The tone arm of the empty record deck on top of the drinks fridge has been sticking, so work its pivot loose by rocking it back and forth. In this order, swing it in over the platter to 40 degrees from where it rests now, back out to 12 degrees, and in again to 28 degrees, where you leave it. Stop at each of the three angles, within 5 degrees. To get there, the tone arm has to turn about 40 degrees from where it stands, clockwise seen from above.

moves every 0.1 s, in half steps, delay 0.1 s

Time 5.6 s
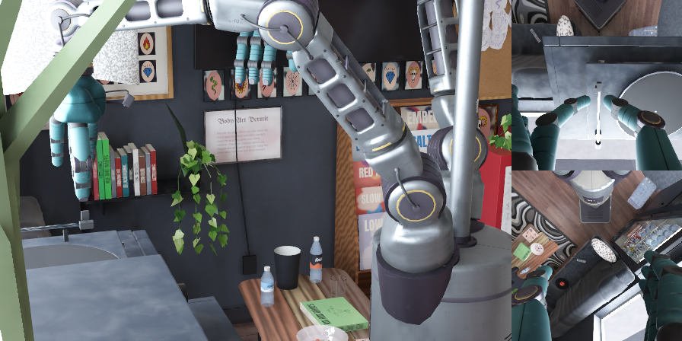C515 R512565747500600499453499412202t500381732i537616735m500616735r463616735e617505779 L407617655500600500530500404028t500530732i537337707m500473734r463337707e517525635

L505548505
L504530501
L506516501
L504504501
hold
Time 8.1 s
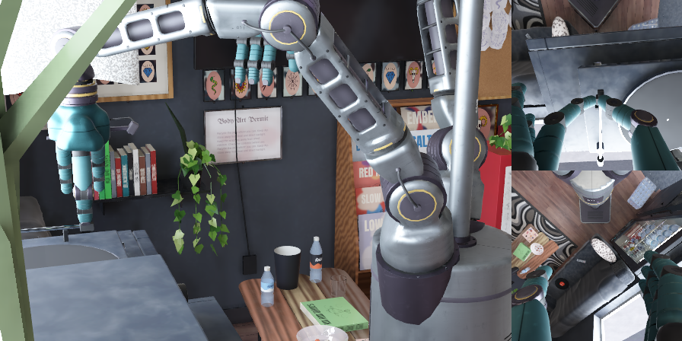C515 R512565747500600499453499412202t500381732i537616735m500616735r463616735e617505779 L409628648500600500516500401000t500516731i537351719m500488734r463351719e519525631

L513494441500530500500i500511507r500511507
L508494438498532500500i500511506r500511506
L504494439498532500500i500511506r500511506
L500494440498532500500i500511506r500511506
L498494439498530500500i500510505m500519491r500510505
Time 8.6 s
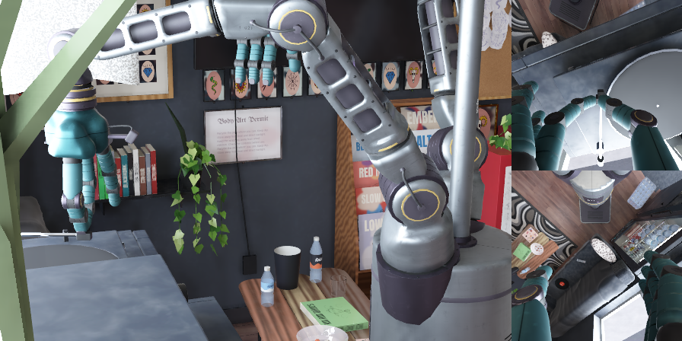C515 R512565747500600499453499412202t500381732i537616735m500616735r463616735e617505779 L411628635500600500490500400000t500516731i537367728m500488734r463367728e521525626

L494494442499530502500
L492494448500528502500
L492494457498524500500
L492494467498518500500
L495494479498512500500
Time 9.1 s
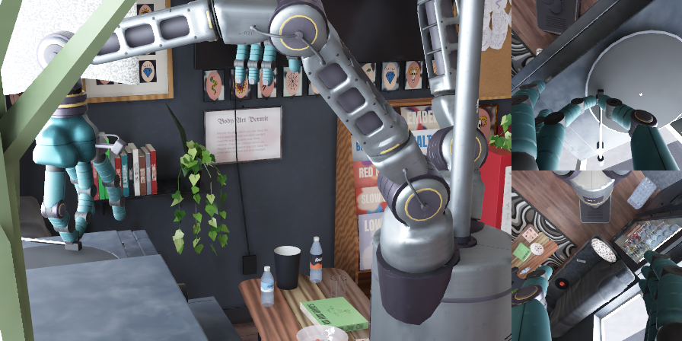C515 R512565747500600499453499412202t500381732i537616735m500616735r463616735e617505779 L408628621500600501466501406000t500516731i537375732m500488734r463375732e519528623

L497494486499508502500
L499494494
hold
hold
hold
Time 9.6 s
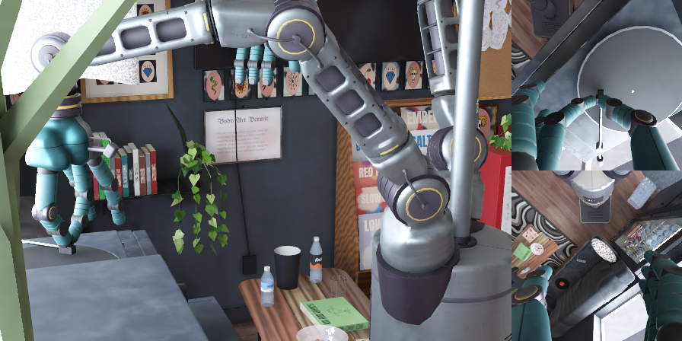C515 R512565747500600499453499412202t500381732i537616735m500616735r463616735e617505779 L407628618500600500461500408000t500516731i537375732m500488734r463375732e519528622

hold
hold
hold
hold
hold
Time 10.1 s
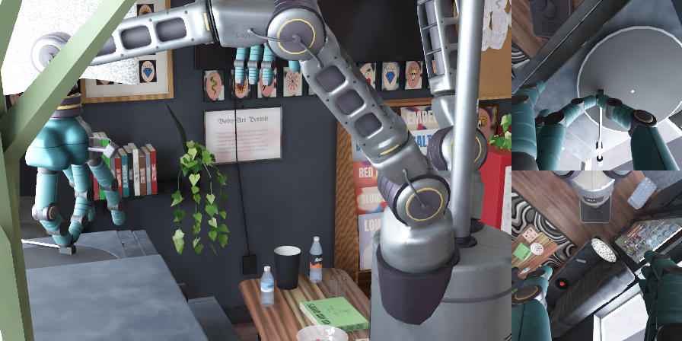C515 R512565747500600499453499412202t500381732i537616735m500616735r463616735e617505779 L407628618500600500461500408000t500516731i537375732m500488734r463375732e519528622

hold
hold
hold
L504494507500498500500
L506494515500494500500
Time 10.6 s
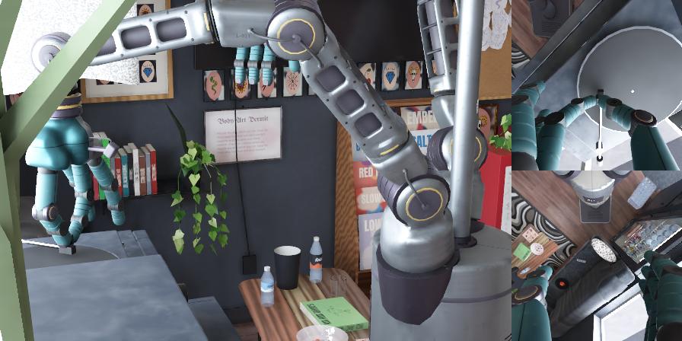C515 R512565747500600499453499412202t500381732i537616735m500616735r463616735e617505779 L407628618500600500461500408000t500516731i537375732m500488734r463375732e519528622

L510494526500488500500
L513494538499482502500
L513494548498476500500
L513494556500472500500
L510494559500470500500
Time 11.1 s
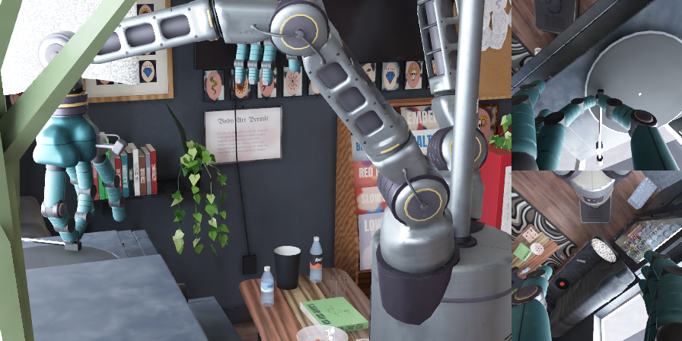C515 R512565747500600500453499412202t500381732i537616735m500616735r463616735e617505779 L410628627500600500477500403000t500516731i537375732m500488734r463375732e521526625

L508494560500470500500
L506494558500472500500
L503494555502472500500
L501494549502476500500
L501494541500480500500
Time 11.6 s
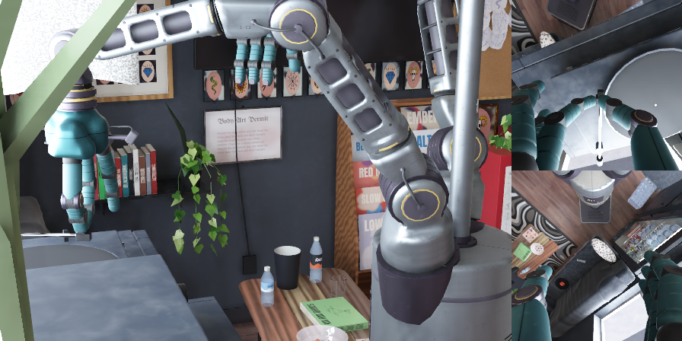C515 R512565747500600500453499412202t500381732i537616735m500616735r463616735e616505779 L411628640500600500502500400000t500516731i537375732m500488734r463375732e521524629

L501494531500486500500
L502494518500492500500
L502494510502496500500
hold
hold
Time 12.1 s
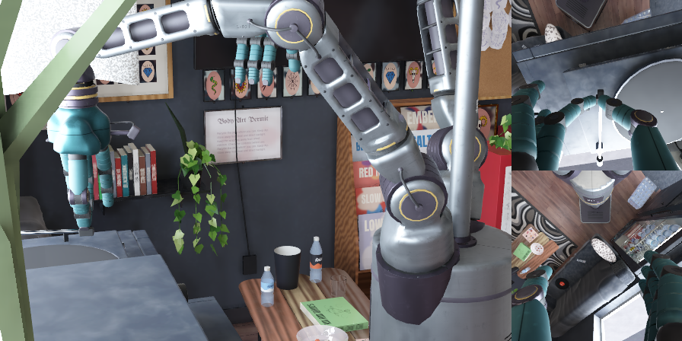C515 R512565747500600499453499412202t500381732i537616735m500616735r463616735e617505779 L410628644500600500509500400000t500516731i537375732m500488734r463375732e520525630

hold
hold
hold
hold
hold
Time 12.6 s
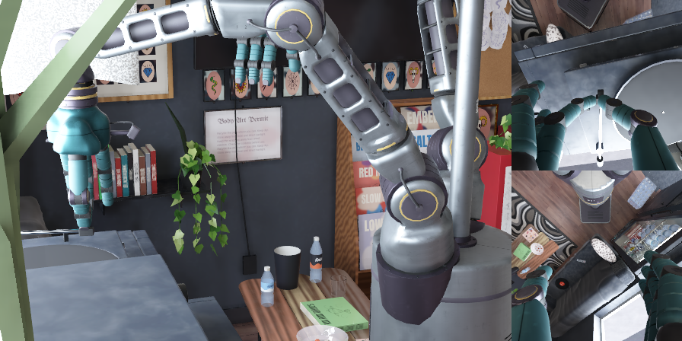C515 R512565747500600499453499412202t500381732i537616735m500616735r463616735e617505779 L410628644500600500509500400000t500516731i537375732m500488734r463375732e520525630

hold
hold
hold
L504494493500506500500
L506494480500512500500
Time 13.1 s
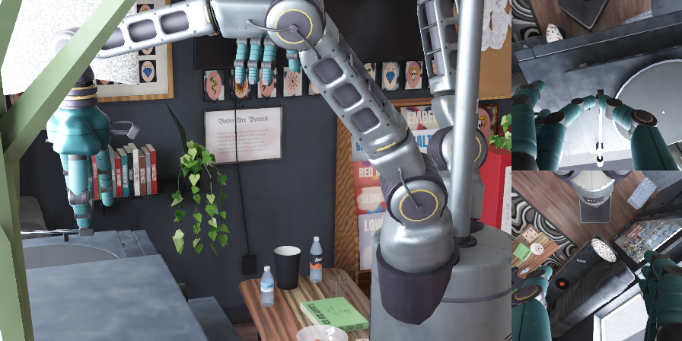C515 R512565747500600499453499412202t500381732i537616735m500616735r463616735e617505779 L410628644500600500508500400000t500516731i537375732m500488734r463375732e520525630

L506494464500518502500
L505494452500524502500
L504494446499528502500
L500494449498528500500
L499494461498520500500
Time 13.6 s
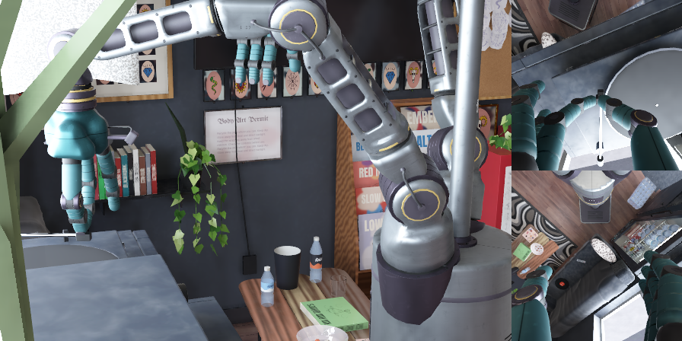C515 R512565747500600499453499412202t500381732i537616735m500616735r463616735e617505779 L411628633500600500487500401000t500516731i537375732m500488734r463375732e521525626

L500494475500512500500
L502494491498506500500
L502494500
hold
hold
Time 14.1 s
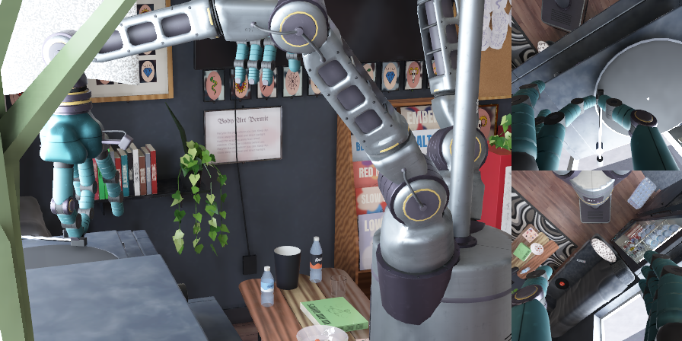C515 R512565747500600499453499411202t500381732i537616735m500616735r463616735e617505779 L410628629500600500481500402000t500516731i537375732m500488734r463375732e521526625

hold
L503492503t500491497m500514494
L503490503t500497499m500505498
L503486503t500501500m500499500
L503480503m500499500
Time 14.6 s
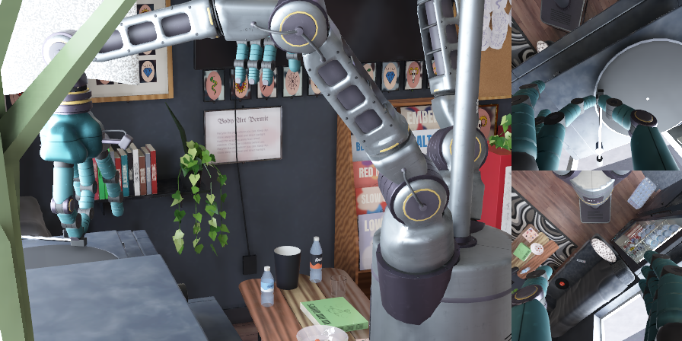C515 R512565747500600500453499412202t500381732i537616735m500616735r463616735e617505779 L410627629500600500481500402003t500518732i537375732m500487735r463375732e521525625

L505470503t500502499m500499499
L507460503t500502499m500498499
L511444502t500506500i500493497m500494500r500493497
L519430502t500511500i500479489m500488500r500479489
L538420503t500515501i500474485m500484501r500474485
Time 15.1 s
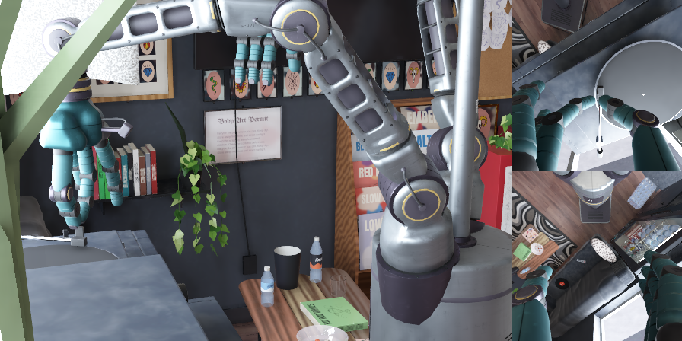C515 R512565747500600499453499412202t500381732i537616735m500616735r463616735e617505779 L411616629499600500481500402015t500524732i537366728m500480734r463366728e523523626

L559420505t500518500i500477485m500482500r500477485
L576428507t500518500i500482486m500483500r500482486
L581440505t500511500i500488490r500488490
L569458506t500506500
L550472505501500498500i500496497r500496497
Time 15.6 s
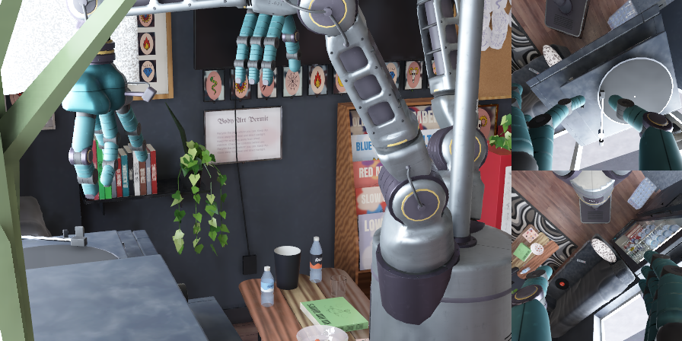C515 R512565747500600499453499412202t500381732i537616735m500616735r463616735e616505779 L427601630498600499481499402058t500544732i537338708m500458734r463338708e540515626

L525488502
hold
L502500501
hold
hold
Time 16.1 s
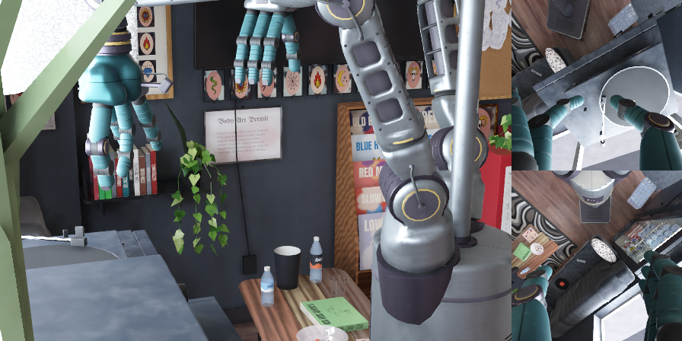C515 R511566747500600499453499411202t500381732i537616735m500616735r463616735e616505779 L430600630499600500481500402059t500545732i537336707m500458734r463336707e542514626

hold
hold
L507494503
hold
hold
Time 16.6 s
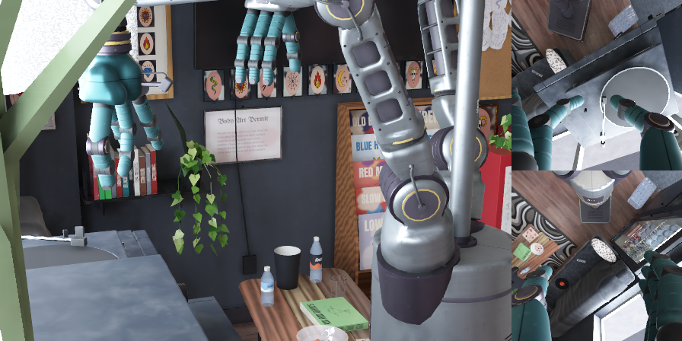C515 R512565747500600499453499411202t500381732i537616735m500616735r463616735e617505779 L430600630500600500481500402059t500545732i537336707m500458734r463336707e542514626

L506496501
L506496501
hold
hold
hold
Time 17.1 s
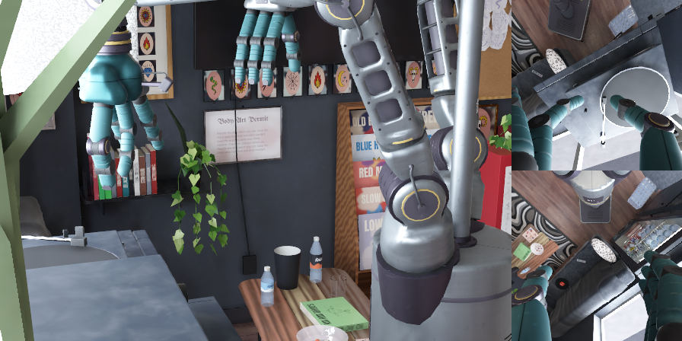C515 R512565747500600499453499412202t500381732i537616735m500616735r463616735e616505779 L431600630500600500481500402059t500545732i537336707m500458734r463336707e542514626

hold
hold
hold
hold
hold
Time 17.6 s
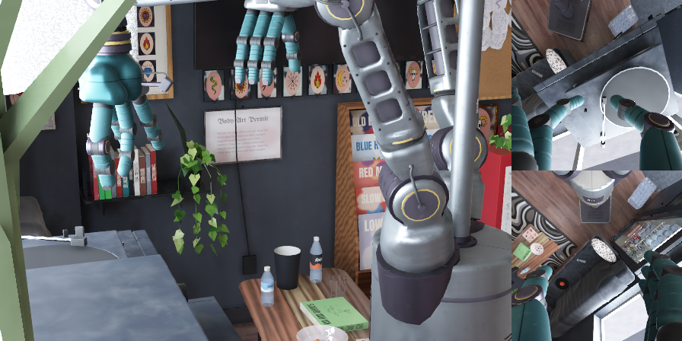C515 R512565747500600499453499412202t500381732i537616735m500616735r463616735e616505779 L430600630500600500481500402059t500545732i537336707m500458734r463336707e542514626

hold
hold
hold
hold
hold
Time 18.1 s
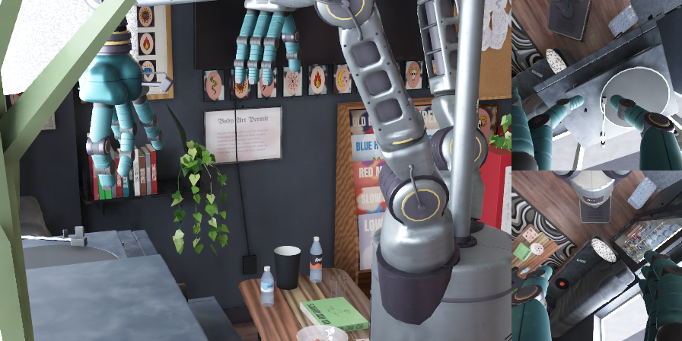C515 R512565747500600499453499412202t500381732i537616735m500616735r463616735e616505779 L430600630500600500481500402059t500545732i537336707m500458734r463336707e542514626

hold
hold
hold
hold
hold
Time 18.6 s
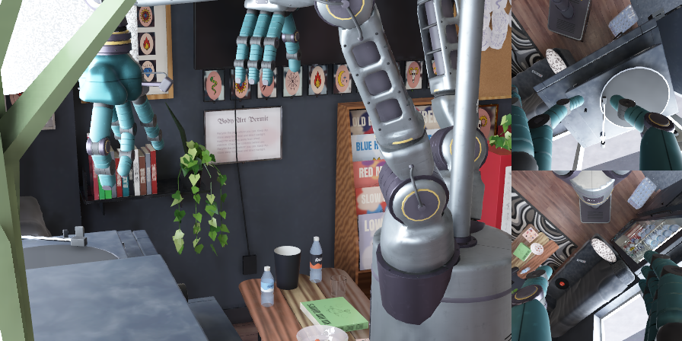C515 R512565747500600499453499412202t500381732i537616735m500616735r463616735e616505779 L430600630500600500481500402059t500545732i537336707m500458734r463336707e542514626

done
